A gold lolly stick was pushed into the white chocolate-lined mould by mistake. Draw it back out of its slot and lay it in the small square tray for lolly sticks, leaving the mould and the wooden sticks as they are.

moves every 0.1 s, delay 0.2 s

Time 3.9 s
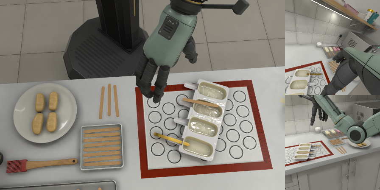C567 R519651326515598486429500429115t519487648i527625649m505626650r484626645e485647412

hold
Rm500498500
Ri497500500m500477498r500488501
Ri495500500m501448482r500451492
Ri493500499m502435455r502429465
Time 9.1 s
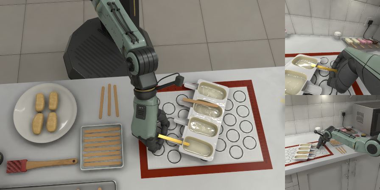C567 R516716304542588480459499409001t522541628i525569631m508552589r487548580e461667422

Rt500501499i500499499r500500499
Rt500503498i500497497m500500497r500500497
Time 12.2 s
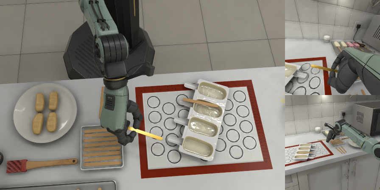C567 R489704305539589477453498412000t522543628i525567630m508555576r486552567e450672427

R457507491501507503500
R466510493501505502500
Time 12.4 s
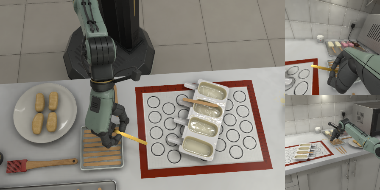C567 R478704303536590476448498415000t522543628i525567630m508555576r486552567e447672426

R476511496501504502500
R485508497500503501500
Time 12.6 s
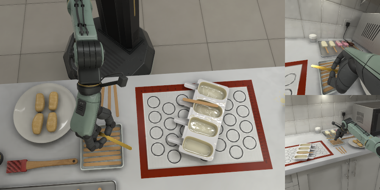C567 R469706302534591475444498417000t522543628i525567630m508555576r486552567e445672426

R493504499500502501500
hold
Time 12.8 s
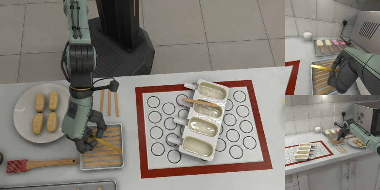C567 R465708301532591475442498419000t522543628i525567630m508555576r486552567e444672425

R501500500
hold
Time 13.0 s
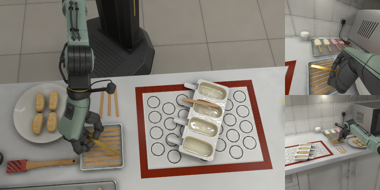C567 R463709301532592475441498419000t522543628i525567630m508555576r486552567e444672425

R500501500
R500505499500500501500
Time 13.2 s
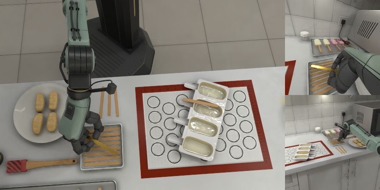C567 R464709301531592475441498419000t522543628i525567630m508555576r486552567e444672425

R500510499501500502500
R500511498501500503500
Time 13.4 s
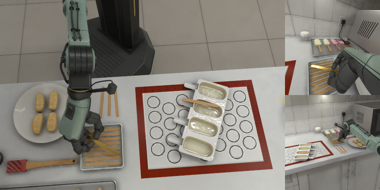C567 R464710300531592475441498419000t522543628i525567630m508555576r486552567e444672425

R500509498501500502500t501504498i501496498
R500505499t500501500i500499500
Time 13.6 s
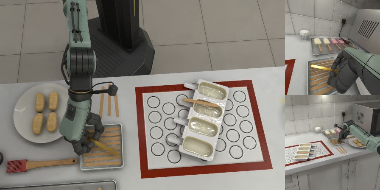C567 R463712300529592476441498419000t522543628i525567630m508555576r486552567e444672425

Rt500499500i500501500
hold
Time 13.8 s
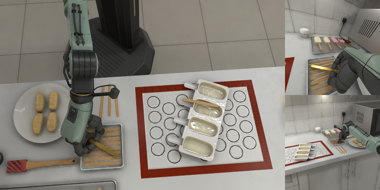C567 R463714300528593477441498419000t522542628i525567630m508555576r486552567e445671424

Rt500499500
Rt500499500i500501500
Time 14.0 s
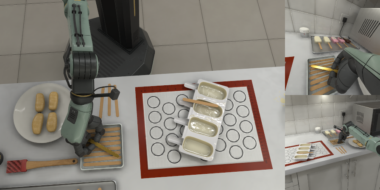C567 R463714300528593476441498419001t522541629i525568631m508555576r486552567e445671424

Rt500496500i499504500
Rt500495500i499505499
